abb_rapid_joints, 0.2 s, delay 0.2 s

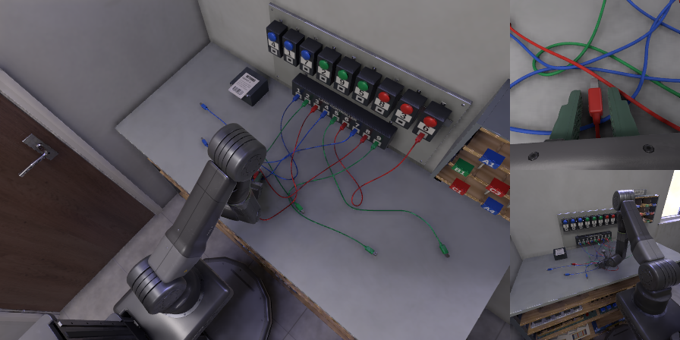R joints 4 61 116 154 51 2, 527 100 17, 76 29 -58, 35 -94 0, 26. Torso joints 529. Base. Camera 229 -345 1145, 25 37 -90, 66 -74 -12
MoveAbsJ [4.4,60.9,115.9,153.8,51.4,1.7], vmax, fine, tool0;
g_MoveTo 26.3;
Set_torso [529.2];
Set_base [0.0,0.0,0.0];

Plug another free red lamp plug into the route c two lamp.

MoveAbsJ [4.4,60.8,115.9,153.8,51.2,1.8], vmax, fine, tool0;
g_MoveTo 0.3;
Set_base [0.0,0.1,0.0];
